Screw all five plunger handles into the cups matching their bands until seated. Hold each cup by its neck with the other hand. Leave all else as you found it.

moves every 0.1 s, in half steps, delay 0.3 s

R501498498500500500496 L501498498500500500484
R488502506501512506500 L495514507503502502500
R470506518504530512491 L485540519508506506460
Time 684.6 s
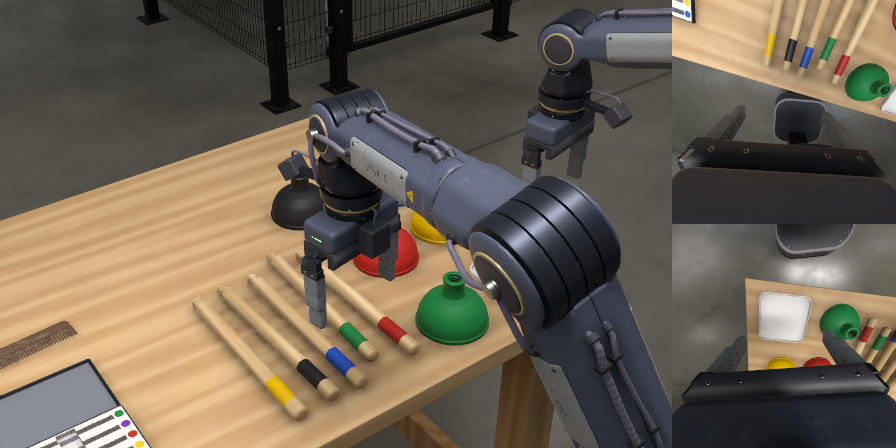C534 R575672528500600500431500428110e635595480 L501666461500600500569500572110e538600392

R447512534504550522500 L473568532512512511464
R429516543504564529493 L463588543517516514460
R420518549500572534500 L459592545519516515473
R414518550497576539494 L463586543519514515477
R416516551493576541500 L472568534515512513500
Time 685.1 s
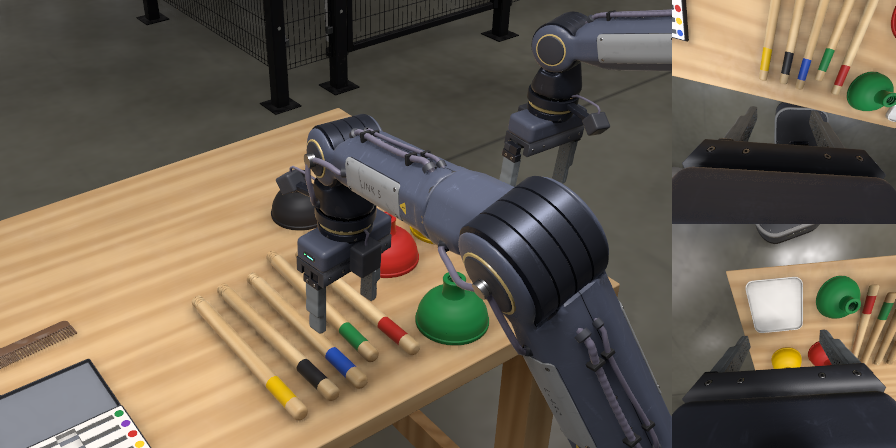C534 R567674532489599503415493448095e632596481 L497676466495600506574499568069e536601394

R417516549489574541494 L480550525512508511500
R416514551485572543500 L484532516507506507500
R415514553481570545494 L491518509
R416514554476568549500 L498506503503500502500
R419514550471564548494 L500498500502500501500
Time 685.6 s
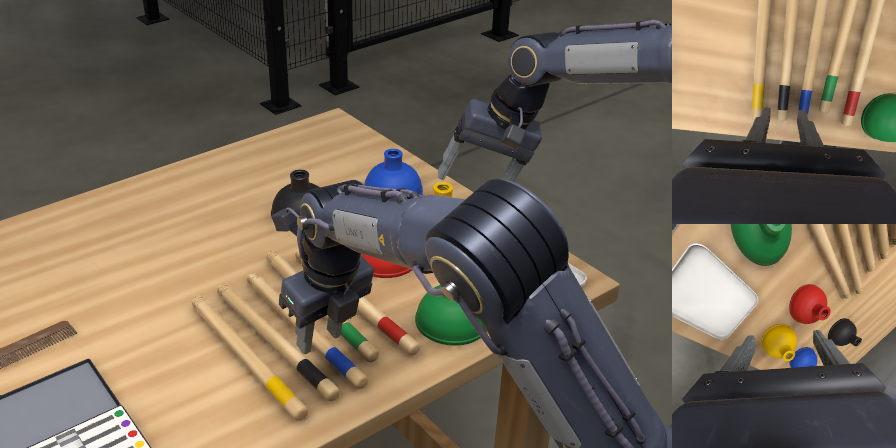C534 R545679545463592513408461511083e620599484 L489695475486597520580500560038e530605400

R419514550468562549500 L501496498
R417512549465560551494
R416512551461558553500
R419512550461552553494
R419512550457548555500
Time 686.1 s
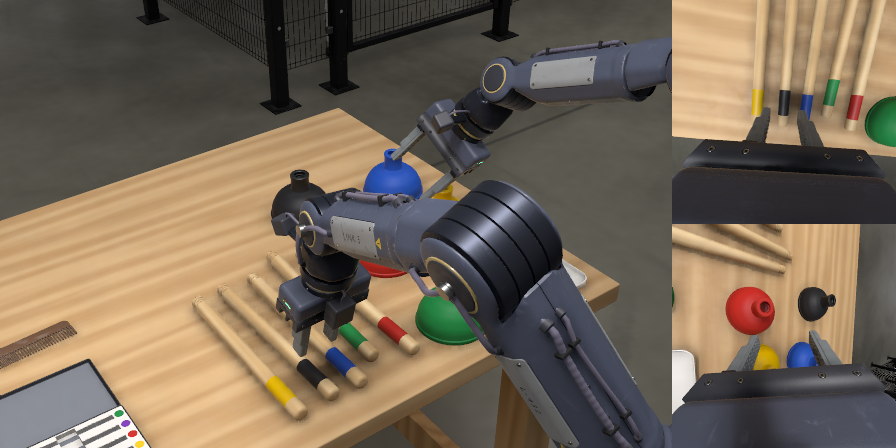C534 R520683560436573523459443571065e607609494 L488696476485597521581500559038e529606401

R421510550454546556496e477566562
R426510546453540553500
R433508541457532548497
R446504536464524541500
R457502526472518534500
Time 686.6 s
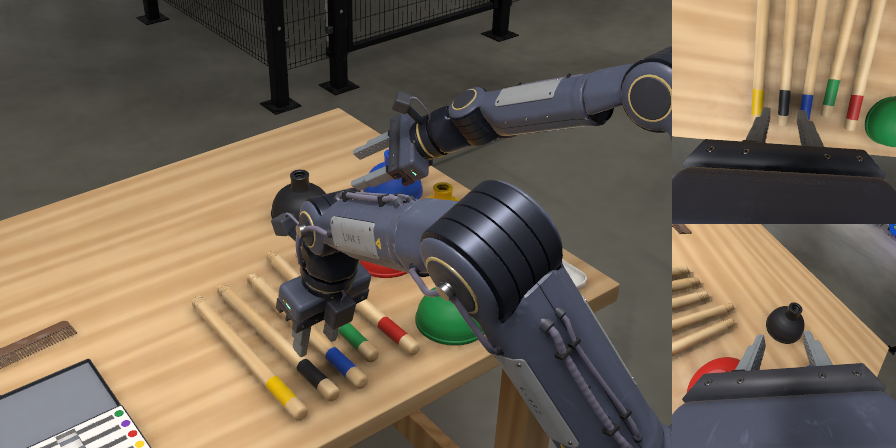C534 R502686572420552529513467594055e601621505 L488696476485597521581500559038e530606401

R473500515482512522500
R487498505489506512500
R496496502
hold
hold
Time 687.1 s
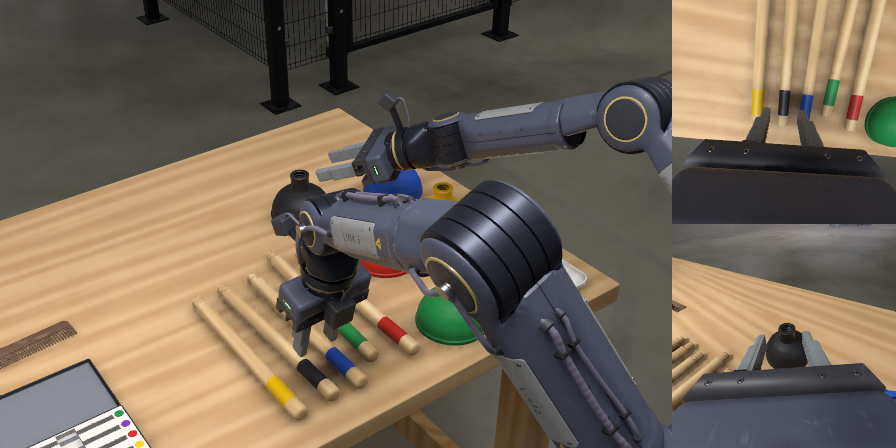C534 R490688579413537532534499594052e598635515 L488696476485597521581500559038e530606400

hold
hold
hold
R502498497 L503498500
R503496495 L504498498
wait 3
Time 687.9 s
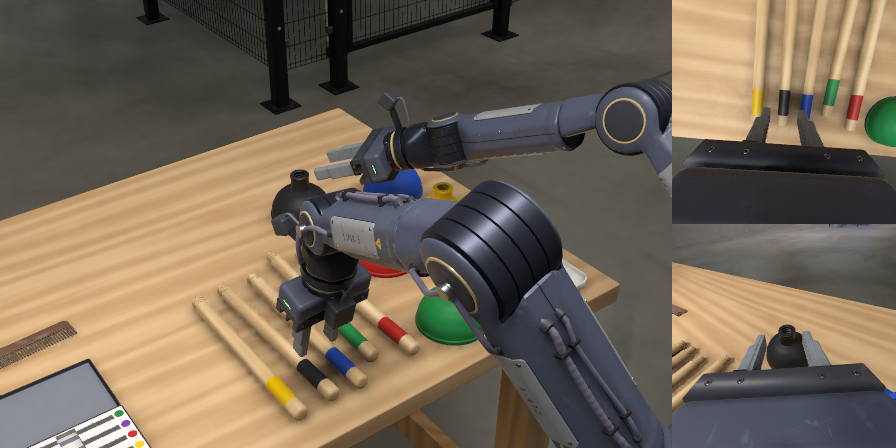C534 R490688579412536532534500594052e598636516 L488696476485597521581500559038e530606401

R515490496 L500506500500500500497
R525480496 L500514500
R526482498 L500522500
R513498502 L499528502
R490518510 L499534502500502500496
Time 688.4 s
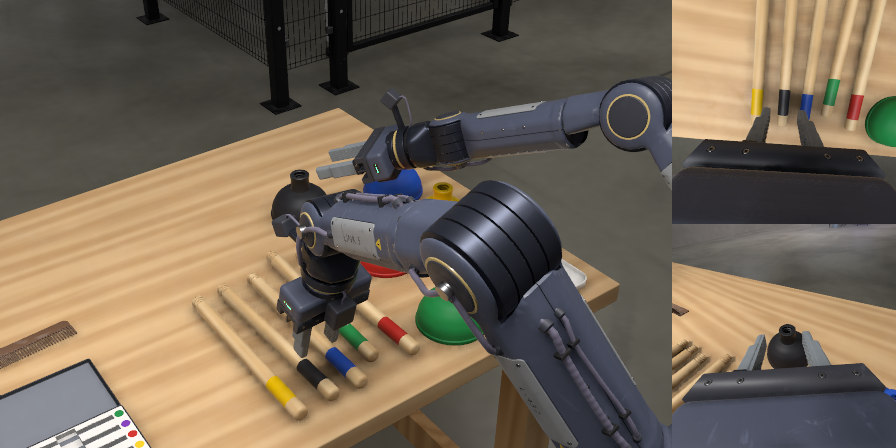C534 R492687579412536532534500594052e599635516 L488697476485597521581500559038e530606401

R466534513500500500497 L500532500
R453540516 L498530499
R451536517 L500530500
R457528516502500501497 L501526498
R463520511 L501520498502500501497
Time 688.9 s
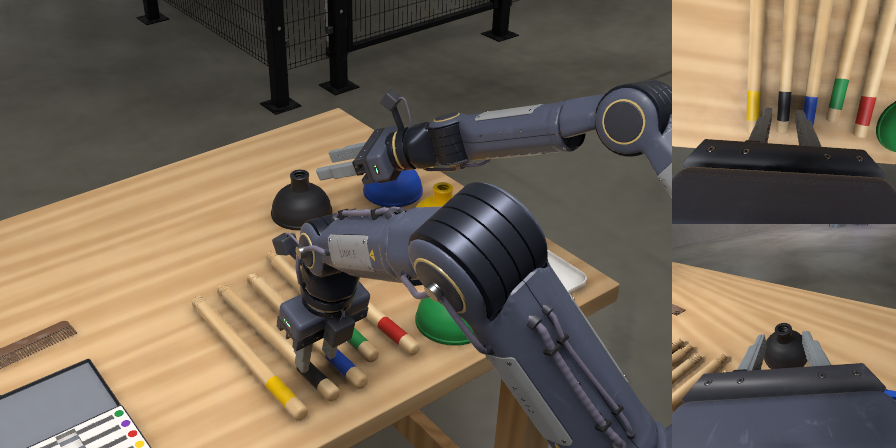C534 R489690581412536532534500594050e598637517 L487705476485597521581500558034e527608403

R473512508502500501497 L501514498502500501496
R482508505 L503510500
R492502501 L503504500
hold
hold
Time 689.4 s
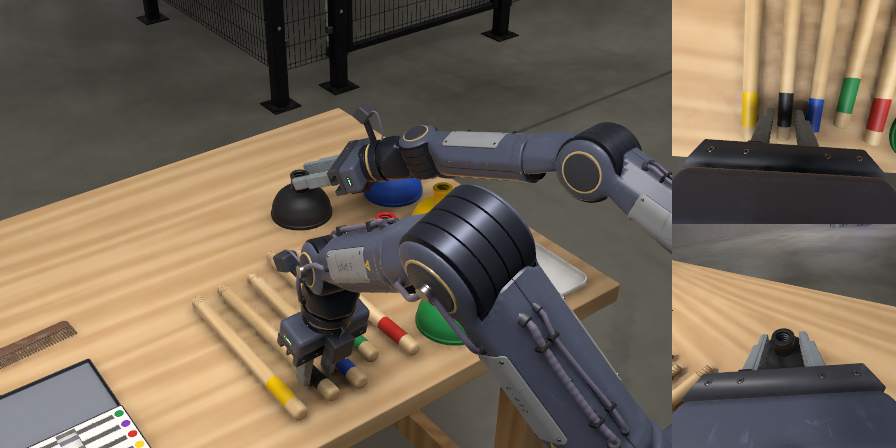C534 R479697585412536532534500594043e586654515 L487711476485597521581500558030e526610406

R503498500500500500497 L501498498500500500497
R503498500500500500496 L501498498500500500496
hold
R504498498500500500497 L501498498500500500497
hold
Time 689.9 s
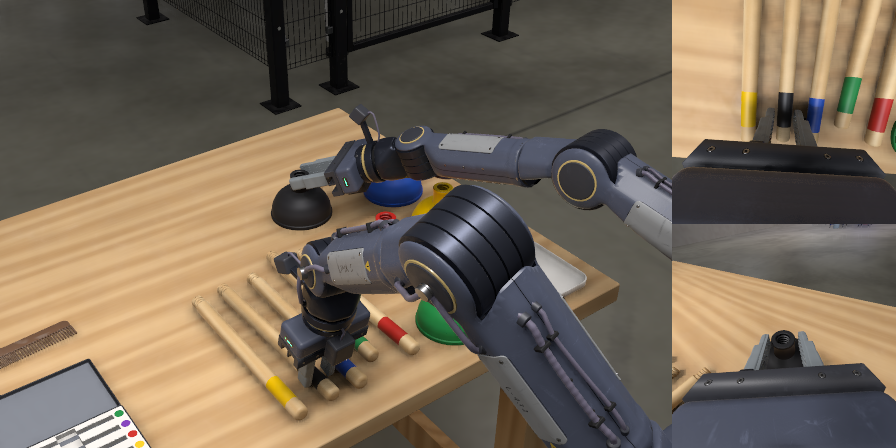C534 R478697585412536532534500594039e585655515 L487712476485597521581500558026e525610406

R504498498500500500497 L500498500500500500497
hold
R501498498500500500497 L503500500
hold
hold
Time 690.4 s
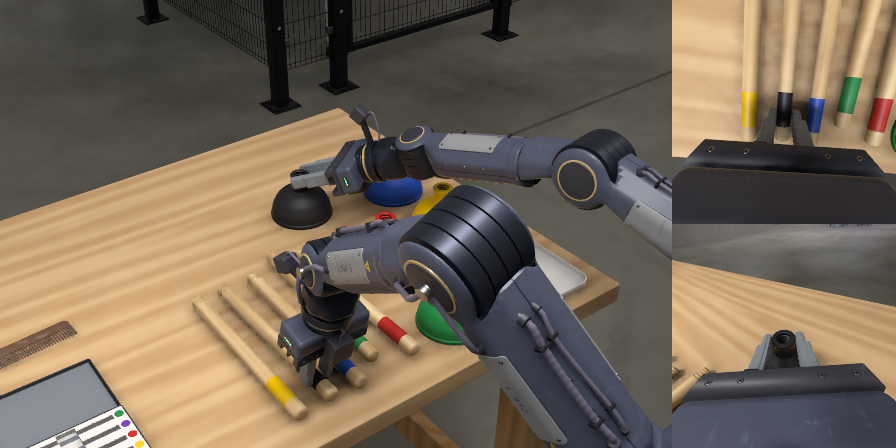C534 R478697585412536532534500594033e585655515 L487711476485597521581500558021e525610406

R502498497500500500496 L501498498
R502498497500500500509 L501490498502500501500
R502498497500500500497 L500478500505500503500
R502498497500500500496 L500458503510500507497
R504498498500500500509 L499440504513500509500
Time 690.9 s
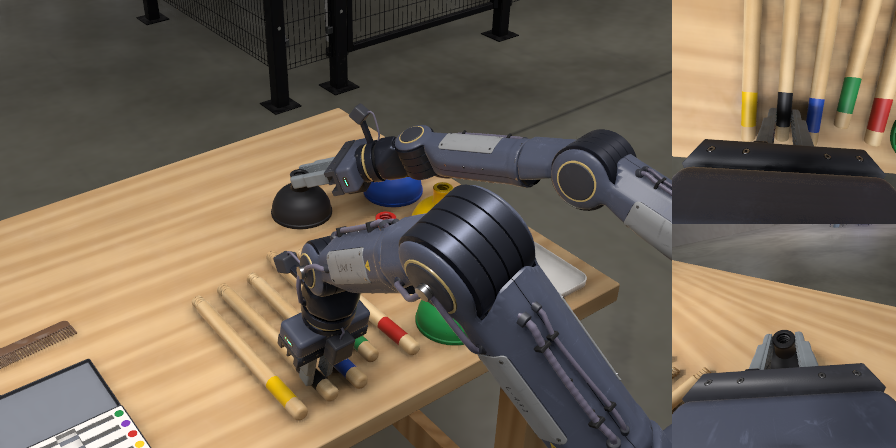C534 R478697585412536532534500594031e585655515 L487711476485597521581500558020e526610406

L498440503513500509500
R503498500 L498466503
R501498498502500501497
R501500498502500501509 L502500501500500500497
L501498498
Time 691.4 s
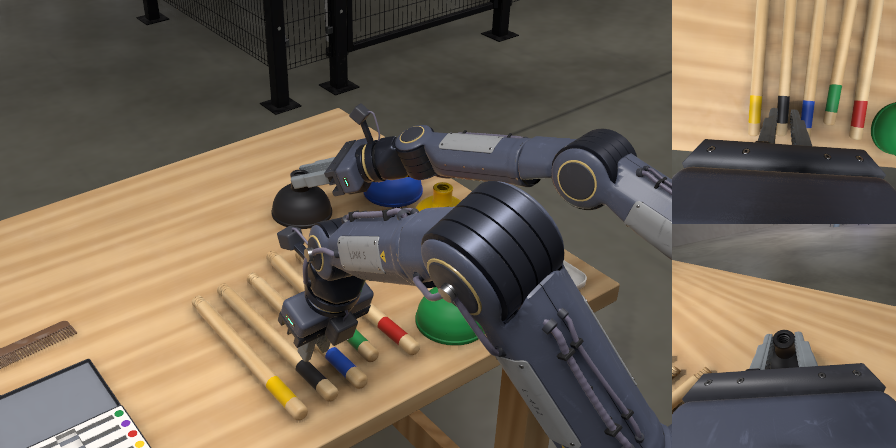C534 R478697585412536532534500594030e585655515 L487700477479593530581500558017e530606400

R502498497 L501498498500500500497
hold
L503500500500500500497
hold
R503498500500500500512 L501498498500500500526
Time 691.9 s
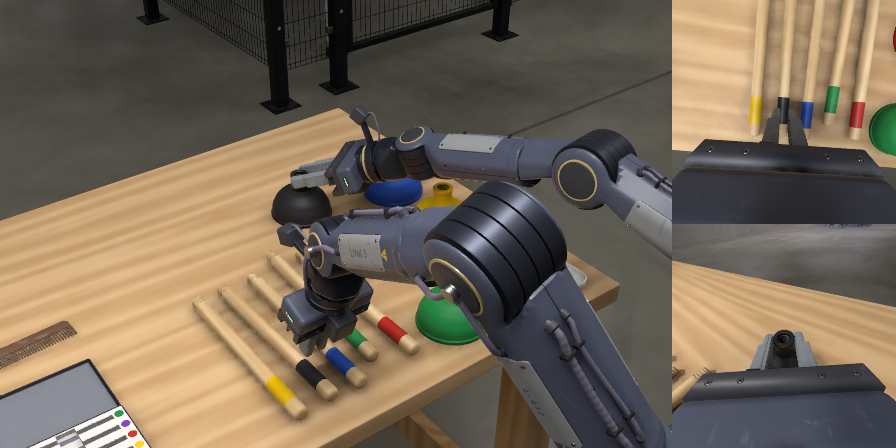C534 R478697585412536532534499594030e585655515 L487700478479593530581500558011e530605399

hold
hold
hold
R502498497
hold
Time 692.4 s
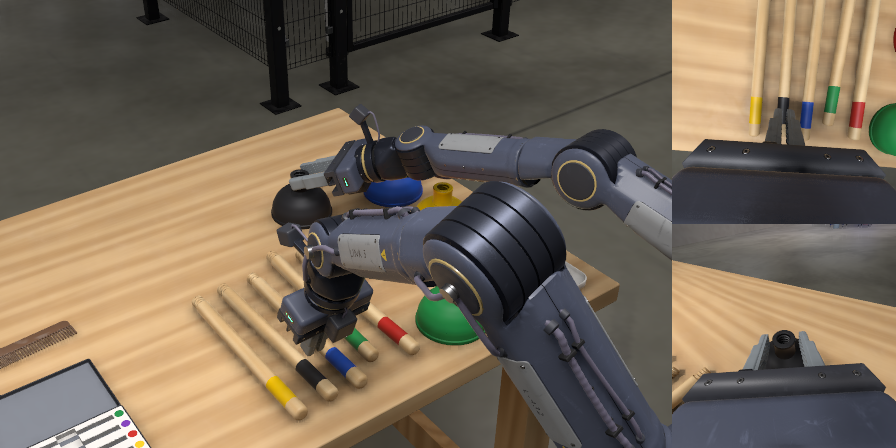C534 R478697585412536532534499594042e585655515 L487700477479593530581500558006e530605399

L502502501
R500500500500504500500 L500514503495500497500
R497504500500506500500 L498528503490500493500
R494508501500508500500 L498544503487500491500
R494508501500510500500 L498550503489500492500
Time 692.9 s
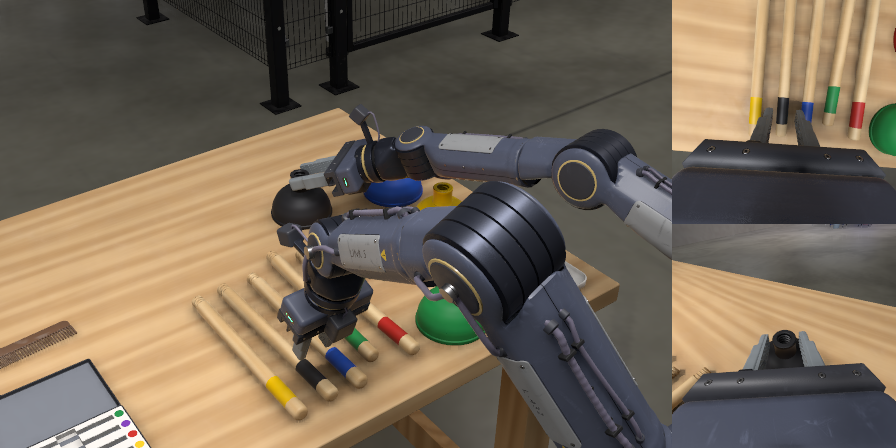C534 R478697585412536532534500594042e585655515 L487700478479593530581500558032e530605400

R494506501500510500500 L499546502
R496504499500508500500 L500538500
R500504500500506500500 L501526498499500502500
R500504500500506500500 L501518498
L503508500500500500500
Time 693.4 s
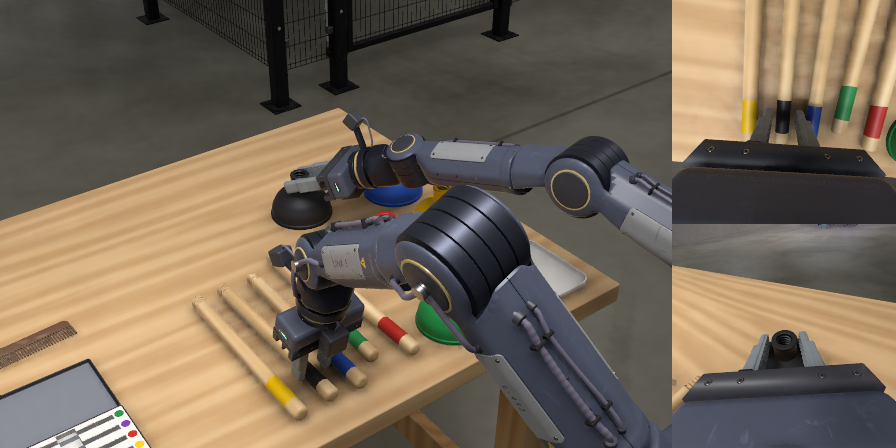C534 R476699586415536539542500591042e582657512 L486712479485596522581500558032e525611408

hold
hold
R504496498499500502497 L501498498500500500497
R504498498499500502496 L501498498500500500496
hold
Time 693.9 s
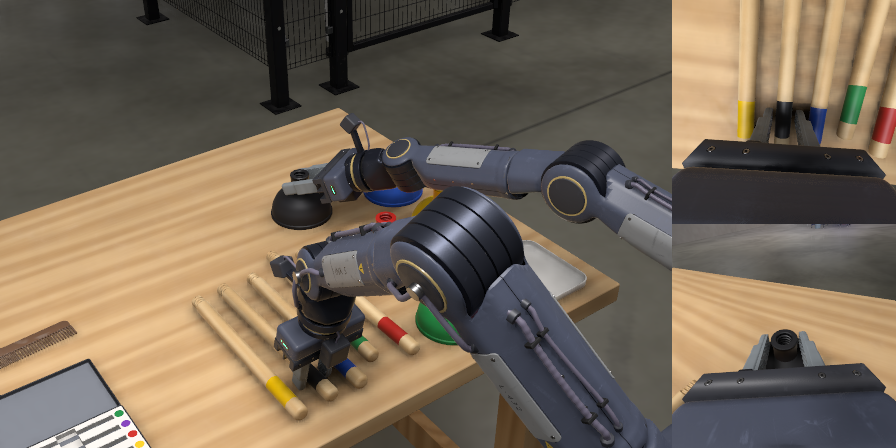C534 R476700586416536541544500590042e581658511 L486715479485597521581500558032e524612409

hold
R502498497500500500497
L500498500500500500497
R502498497500500500497
L501498498500500500497
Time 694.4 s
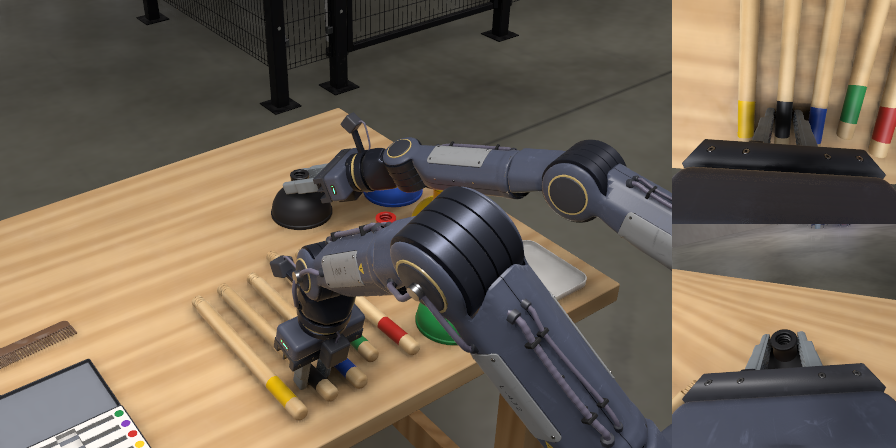C534 R476700586416536541544500590035e582658512 L486715479485597521581500558028e524612409

hold
L503498500500500500497
hold
hold
L501498498500500500496
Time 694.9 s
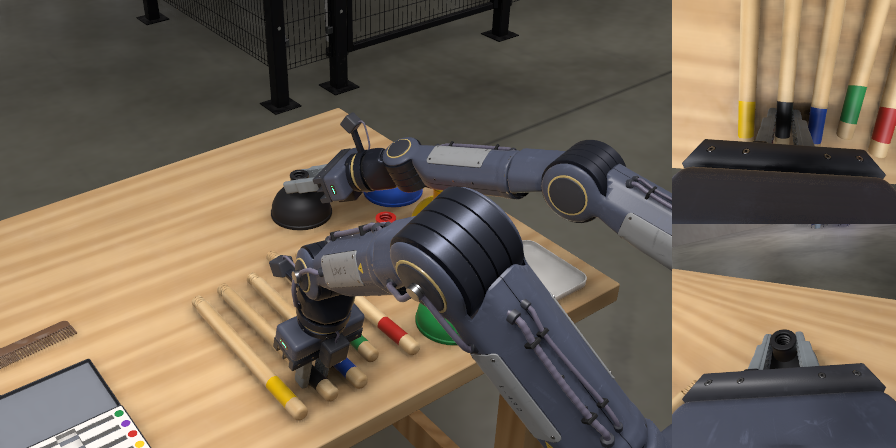C534 R476700586416536541544500590032e581658512 L486715479485597521581500558021e524612409

R504498498500500500497 L501488498502500501509
R504498498500500500496 L501476498505500503500
R504498498502500501509 L500454503510500507500
L497436505515500510500
R504498498500500500500 L494420508518500513500
R504498498500500500497 L491412513520500514500
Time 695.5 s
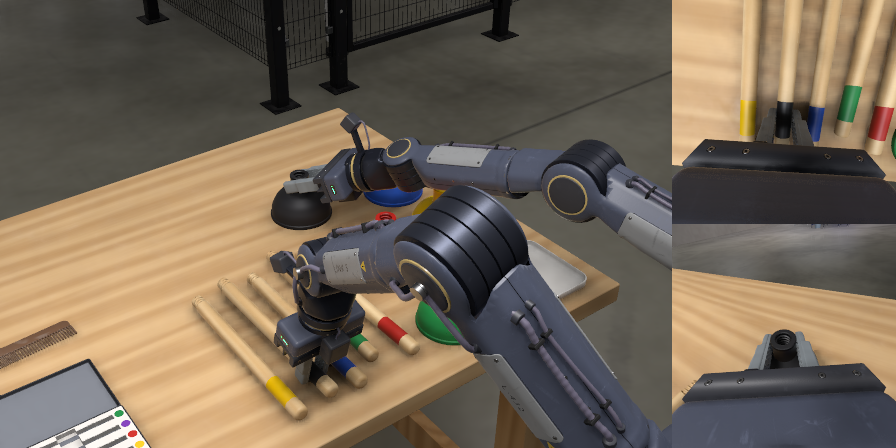C534 R476700586416536541544500590032e581657512 L486712479484596523581500558021e525611408

R502498497500500500496 L486406520520500517500
R501498498500500500509 L483410527520500517500
L478412531521500515500
L475414536521500515500
R504498498 L475424536520500514500
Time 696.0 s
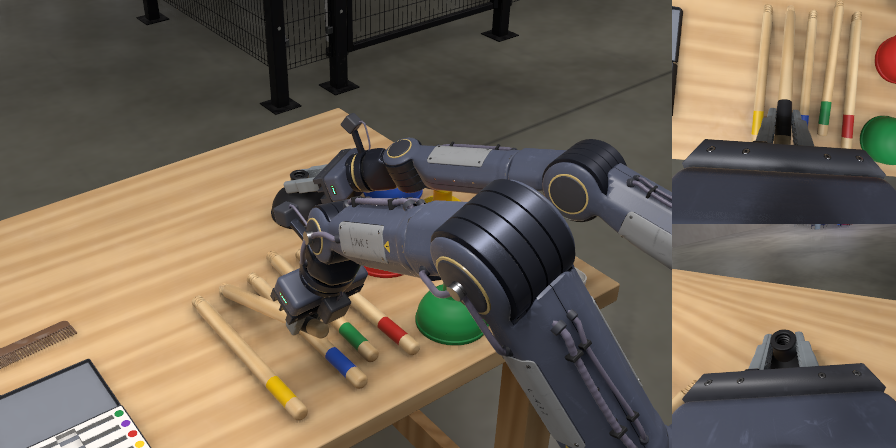C534 R476700586416536541544500590031e582658512 L483688483471587540581500558021e533603397

R504498498500500500497 L479440534516500511500
R504498498500500500509 L483456525511500508500
L489472516508500506500
L494486508
L500494503
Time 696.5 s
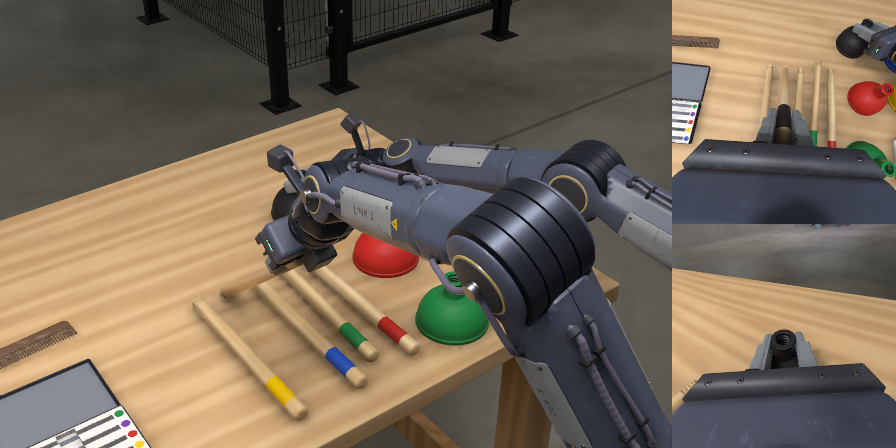C534 R476700586416536541544500590031e581658512 L476671492463577552581500558021e534602396

hold
hold
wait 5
R504498498
hold
hold
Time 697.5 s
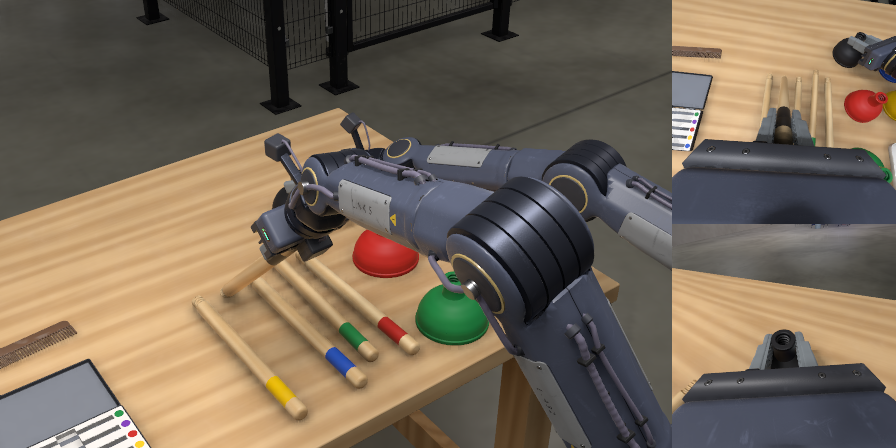C534 R476700586416536541544500590030e582657512 L475670493462575553581500558021e534602396

R504498498500500500505 L501498498500500500490
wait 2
R504494498 L501494498
R507470493 L503472500
R511446484503496500500 L506446499501498498500
R516442455512486496500 L513420495505490489500
R520458426520476492500 L522408493509484477500
R519472403526470491500 L532404493514476463500
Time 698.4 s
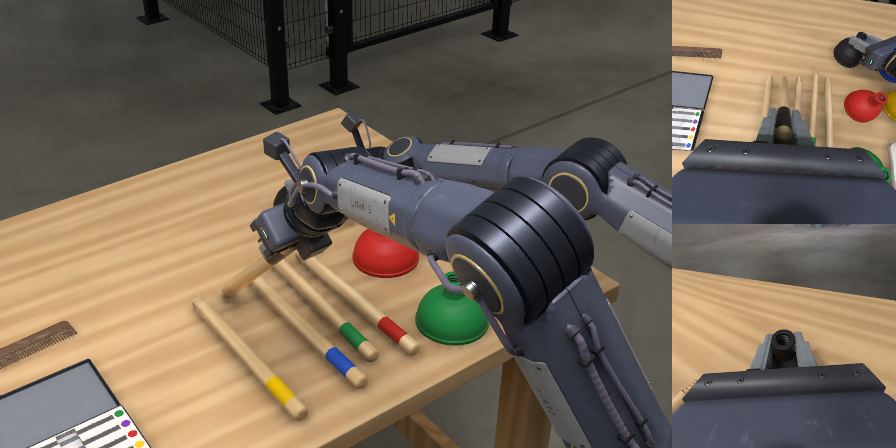C534 R476698586416536541544500590029e582655511 L475668493462576553581500558021e535602395

R519484396530466492500 L539410493516468453500
R517490395532464493500 L542416493515464450500
R517492395531464495500 L543416491514464449500
R516492404528466498500 L540424491510468454500
R517492417526472498500 L535434492507472459500
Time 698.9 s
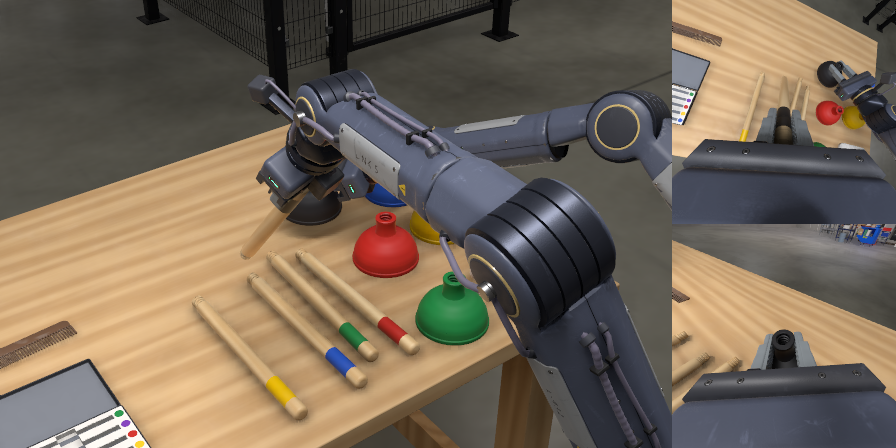C534 R480688568411535530525481595028e597638517 L481646492472580554567476570021e537600392

R515494423524474500509 L531440495505472462500
R514492424524476500500 L529448496502472462500
R513492426523476502500 L528458502501474464500
R511494439519480501500 L519486511502482477500
R509496455513486502500 L507514517502492490500
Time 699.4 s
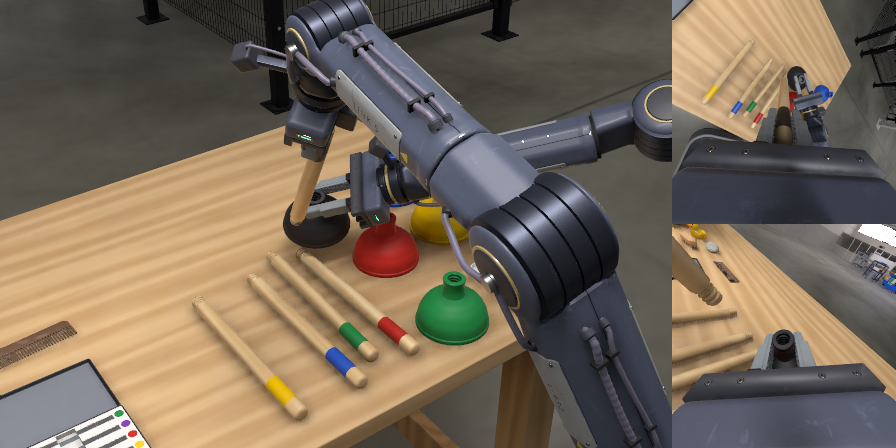C534 R484686543406532512497455589028e615647531 L491626490491583555526449582021e538600395

R506496475507492500500 L500520514
L500510507
hold
hold
hold
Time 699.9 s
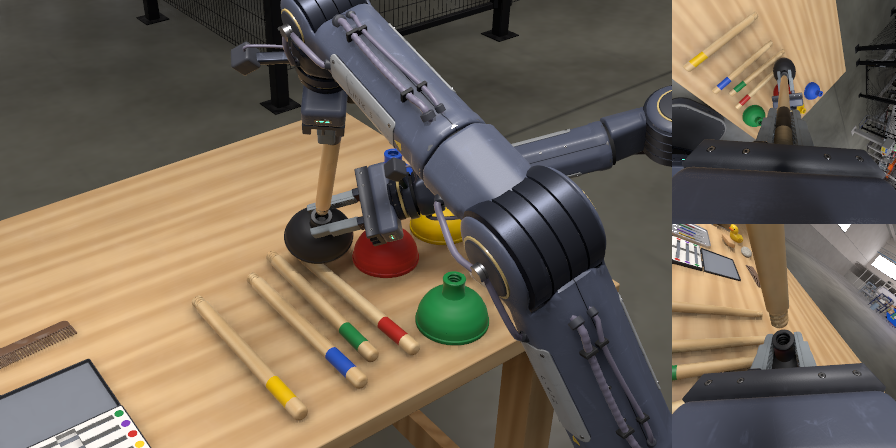C534 R486685531405530504486444582028e618647532 L494626493498584555509446583021e537601399

hold
hold
R500498497
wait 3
L499508504
L497518508
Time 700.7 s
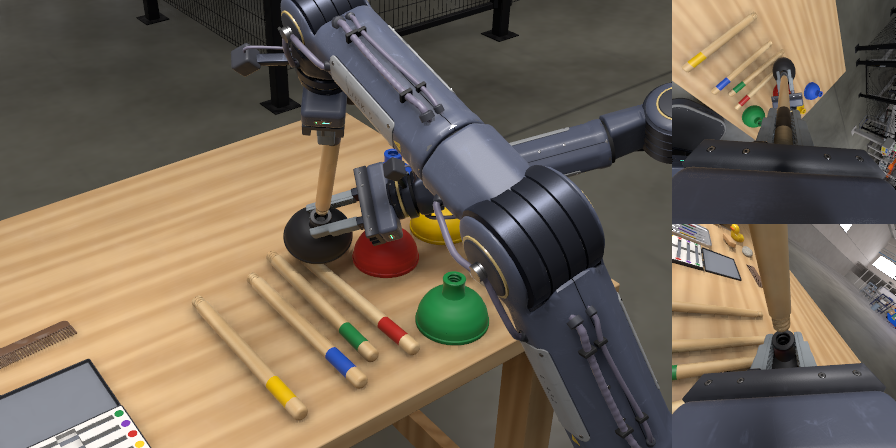C534 R485685531405530504486444582028e617647532 L494626493498584555509445583021e537601399

R501500498 L499520509
L500512507
R503498500502500501500 L499506504
L500504503
L502504501
